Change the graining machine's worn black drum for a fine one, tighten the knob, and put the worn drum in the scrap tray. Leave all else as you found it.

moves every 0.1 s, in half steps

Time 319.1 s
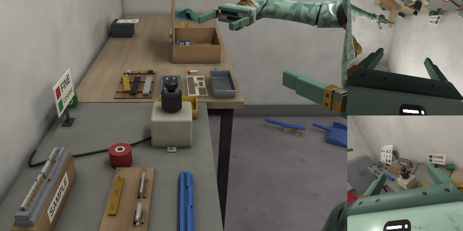C530 R528568495429507430429500571110e628563494 L549548357459506591409507458110e632555268

hold
R500504500 L500504500
R500516500e504506508 L500516500e495502491
R500530500e505516509 L500532500e491512483
R500544500e504528508 L498544499e492524484
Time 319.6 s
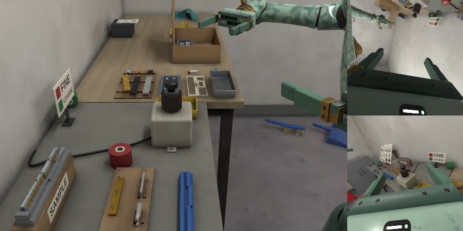C530 R528572496429507430429500571110e628565495 L549552357459506591409507458110e631556266

R500554500e502532504 L498552499e495532491
R500548500e500532503 L500550500e496534492
R500544500e499532502 L500544500e496534492
R500540500e500532500 L500540500e495532491
R500538500e500532500 L500538500e495532491
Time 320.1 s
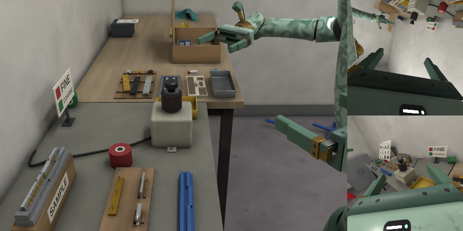C530 R527586495429507430429500571110e628574496 L549566357459506591409507458110e630565264

R500536500e500532500 L500538500e495532491
R502538501e498534499 L501538498e495532491
R502538501e498534499 L501538498e495532491
R500532500e500532500 L502532501e491528488
R501518498e502522501 L502518501e491516488
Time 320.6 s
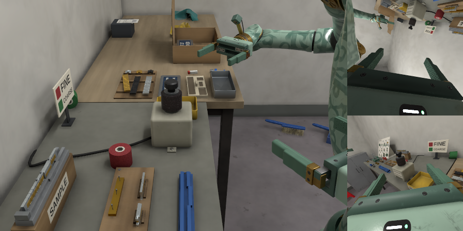C530 R527596495429507430429500571110e628583496 L549575357459506591409507458110e628573261

hold
hold
hold
hold
hold
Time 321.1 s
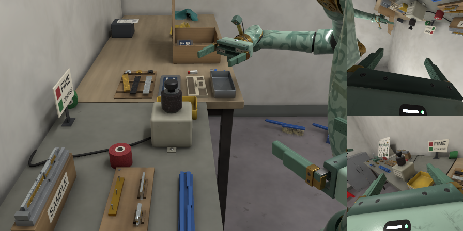C530 R528596495429507429429500571110e628584496 L549575357459506591409507458110e628574261

B500498500
B500493498
B499485496
R499502504 B499476493
B499468491
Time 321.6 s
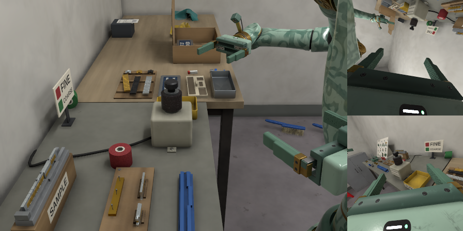C530 R528595504428507431430500572110e628584502 L547575365460506591409507460110e625574266

B498461489
B498457488
B498454488
B497452487
B497451487
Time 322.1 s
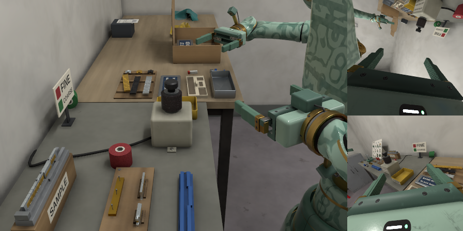C530 R528596532425507434434500575110e628584524 L541575392464506593407507464110e614574289

B498453487
B498457488
B498463490
B498469492
B499476493
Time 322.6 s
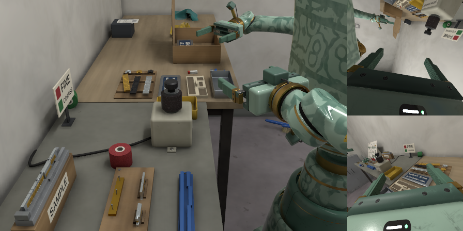C530 R529596556423507437437500577110e629584545 L537575416468506594406507467110e606574311

B500484495
hold
hold
hold
hold
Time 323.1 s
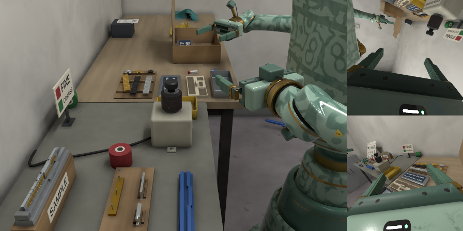C530 R529595559422507437437500578110e629584549 L536575418468506595406507468110e604574315

hold
hold
hold
R492504471502492497474 L495502506493504502460
R482508442506484492500 L488504516486510505460
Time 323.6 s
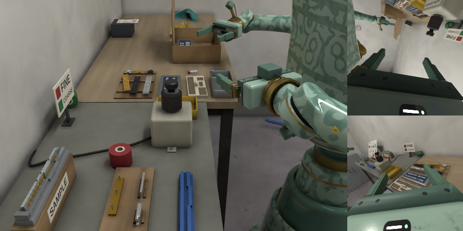C530 R528596555425509434434500575084e629584549 L535576420470509595405505470087e602573315

R473512418509478489500 L477506523478516508460
R471514401510474487500 L475508526473520509485
R470514395511472486500 L475508526471520511500
R469512397514472485500 L475508526471520511500
R467506396515472487500 L476508524469520511500
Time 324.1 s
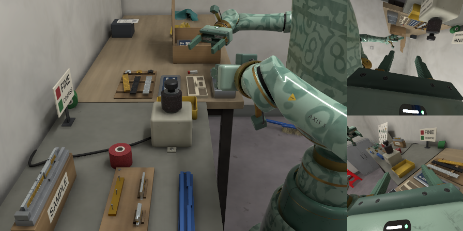C530 R520600529445525421418502558084e623582555 L529578427486530594401491488056e583572318

R467502396517472488500 L476508524469520511500
R465500399519474489500 L476508521470520509500
R464496400520474490500 L477508523471522511500
R464490400522472492500 L478508521471522511500
R464488403523472493500 L477508520471520511500
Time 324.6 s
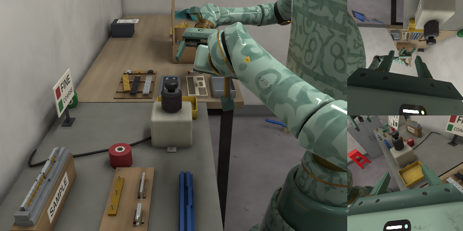C530 R510599501469544416407502536084e600578567 L522581433499554584403481511056e564567327

R468486414523476493500 L479506517473518509500
R471482424522480494500 L483504515475516509500
R472480429521482496500 L483504515475516509500
R471478434521482499500e392500476 L480506515475518509500
R473480443520484500500e407518463 L478506516474518510500
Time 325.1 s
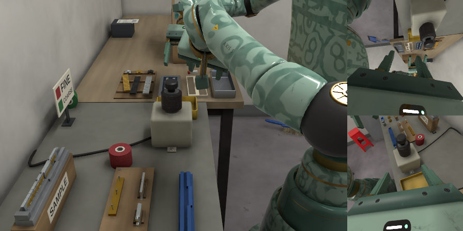C530 R502595482486562423402500519084e569571570 L517583437506573568408478532056e549558337

R483486466513490500500 L476506517473520512500
L478504518471520511500
L477504520471520511500
L475504519471520511500
L474504517471520511500
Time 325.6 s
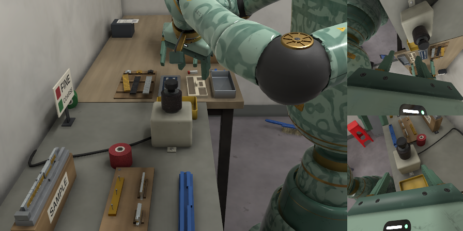C530 R501594480488565425401500516084e562572567 L510584442509589545418481554056e538548351

L474504517470520512500
L474504520470520512500
L472504519471520511500
L470504519471520511500
L470502519471520511500
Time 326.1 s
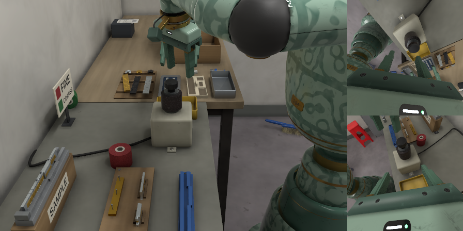C530 R500594479488565425401500516084e562572567 L502586448506598518432491572056e531538370

L470502519471520511500
L472502519474518510500
L479500514483514509500
L488500509489508507500
hold
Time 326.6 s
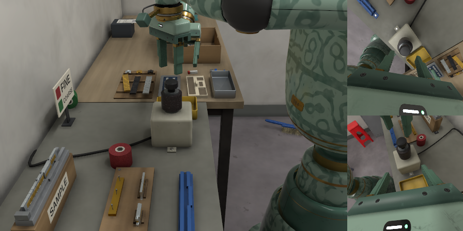C530 R500594479488565425401500516084e562572567 L496587451500600500442500581056e530533386

hold
L501526498500516500492
L500554497500532500500
L500562497500538500500
L501550498500542500500
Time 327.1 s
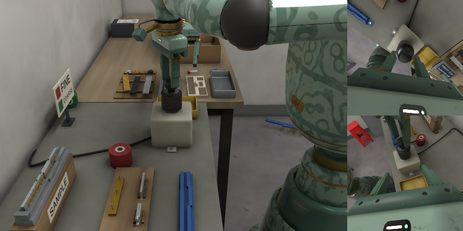C530 R500594479488565425401500516084e562572567 L496597451500600500461500592048e530540387

L502530501501566498500
L502510501501592498500e505536504
L501500498500606500497
L501500498500608500500
L500500500501608498500
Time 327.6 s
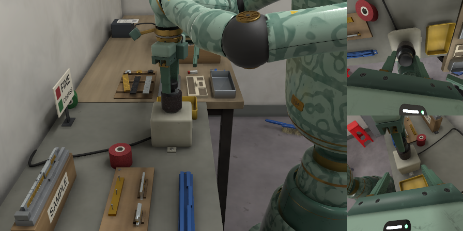C530 R501594479488565425401500516084e562572567 L496599451500600500546500589045e531549388

L502500501501608498500
L502500501502606501500
L503500500502606501500
L501498498500608500500e508526509
L500500500501608498500
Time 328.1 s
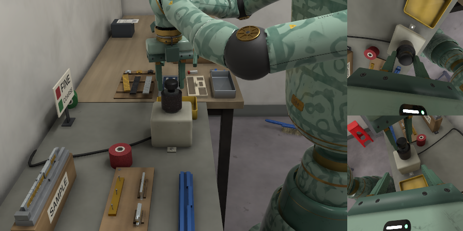C530 R500594479488565425401500516084e562572567 L496599451500600500600500510045e532555389

L502500501501608498500
L503500500500608500500
L503500500500608500500
L500500500501608498500
L500498500503608500500
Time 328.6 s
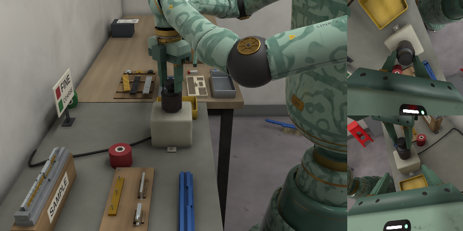C530 R501594480488565425401500516084e562572567 L496599451501600500562500422045e534560392

L500500500502606501500e503510502
L500500500502608501500e500500500
L500498500501608498500
L501498498501608498500e500504503
L503500500501608498500e498500499
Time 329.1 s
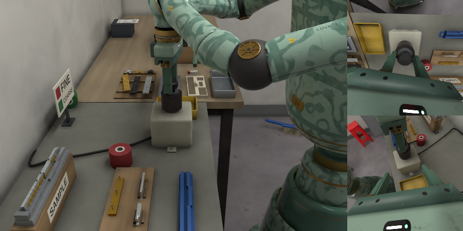C530 R501594480488565425401500516084e562572567 L496599451501600500468500405045e535562392

L503500500502606501500
L500498500502606501500e500498497
L502498501501608498500
L500498500501602498460e498494499
L500500500501570498460
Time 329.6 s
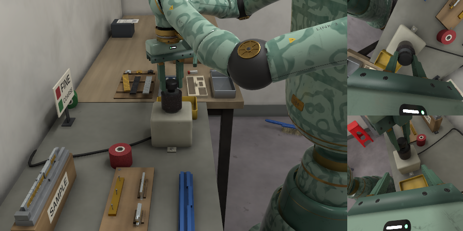C530 R501594480488565425401500516084e562572567 L496599451500600500405500470035e535562392

L500500497500528500465
L500500497500470500500
L500500497499420502500
L500498497499392502500
L500498497499386502500
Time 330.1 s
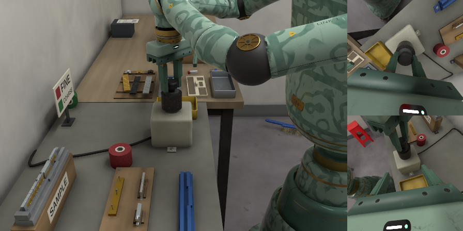C530 R501594480488565425401500516084e562572567 L496599451501600501432501426035e534559391

L500498497496386502500
L500498497496386502500
L500498497496386502500
L500498497496388502500
L500498497494388501500
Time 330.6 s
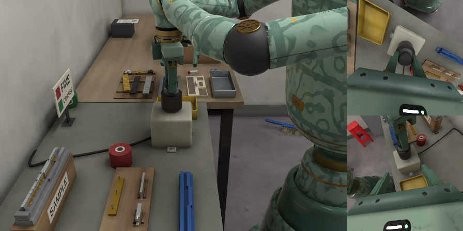C530 R501594479488565425401500516084e562572567 L496599451500600502529502404035e532553387

L500498497494388501500
L498498499496390499500
L498498499496390499500
L498496499496388499500
L497496498496388499500
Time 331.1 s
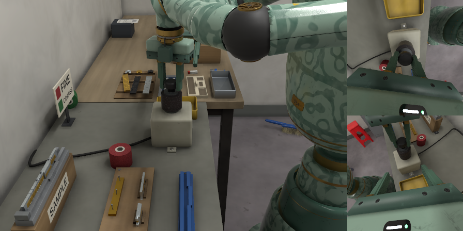C530 R501594479488565425401500516084e562572567 L497599451499600501597501476035e530545386

L497496498497388498500
L497496498497388498500
L496496499498388499500
L496496499498388499500
L496496499498388499500
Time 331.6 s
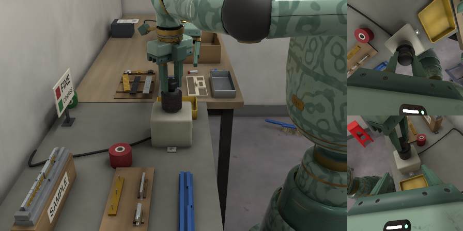C530 R501594479488565425401500516084e562572567 L497599451500600500571500571035e530538387

L496496499498388499500
L496494499500388500500
L494494498499388502500
L494494498499388502500
L494494498499388502500
